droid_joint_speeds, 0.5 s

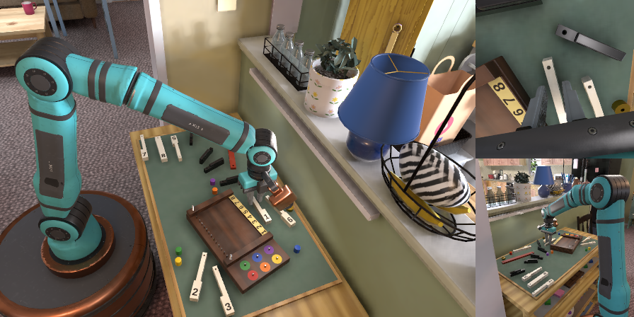R joints -17 9 108 0 63 64, 685 186 35, 0 0 -100, 74 68 0, 23. Camera 805 -502 863, -19 70 -68, 95 31 5

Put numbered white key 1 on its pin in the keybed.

[0.00, 0.00, 0.00, 0.00, 0.00, 0.00, 0.88]
